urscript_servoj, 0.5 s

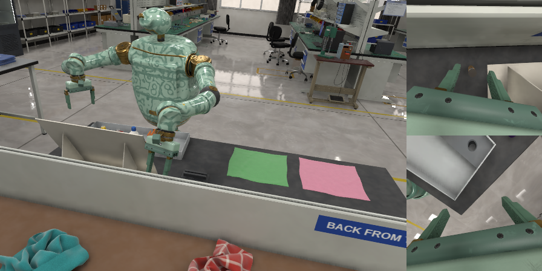R joints 67 55 -52 122 134 -139 44, 415 -259 968, -1 0 -100, 94 -35 -1, 110. L joints 85 38 -66 50 95 -89 36, 694 396 949, 35 0 -94, 0 -100 0, 57. Torso joints 299. Base. Camera 1394 884 1531, -81 -37 -45, -45 89 7
servoj([1.1752, 0.9565, -0.9102, 2.1370, 2.3472, -2.4328, 0.7733]) # right
rq_move(0) # right
servoj([1.4896, 0.6657, -1.1500, 0.8716, 1.6579, -1.5558, 0.6208]) # left
rq_move(124) # left
set_torso([0.299])
set_base([0.000, 0.000, 0.0000])

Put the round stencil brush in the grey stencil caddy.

servoj([1.3844, 0.6364, -1.1444, 0.8109, 1.5815, -1.4028, 0.5354]) # left
set_base([0.000, 0.000, -0.0004])
